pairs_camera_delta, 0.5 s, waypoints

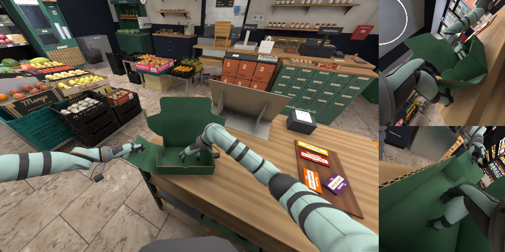R 5 168 623, -1 74 68, -100 2 -4, 57, tips 13 4 104, 18 74 105, 3 72 105. L -220 127 567, 48 41 77, -70 71 7, 23, tips 13 -14 91, 13 -63 91, 5 -37 62. Base. Camera 1418, 1 -74 -67

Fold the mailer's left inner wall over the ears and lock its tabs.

R: position x=+0 y=+6 z=+3 rotation rx=-0.3 ry=+0.0 rz=-0.5 grip=-4 thumb thumb_x=-1 thumb_y=+6 thumb_z=+0 index index_x=+1 index_y=+0 index_z=+0 middle middle_x=+2 middle_y=+4 middle_z=+1 | L: position x=+41 y=-31 z=-17 rotation rx=+0.1 ry=+0.3 rz=+0.0 grip=-2 thumb thumb_x=+0 thumb_y=-3 thumb_z=-1 index index_x=+0 index_y=+0 index_z=+0 middle middle_x=+0 middle_y=+0 middle_z=+0 | base forward=+0 left=+0 turn_left=+0.0
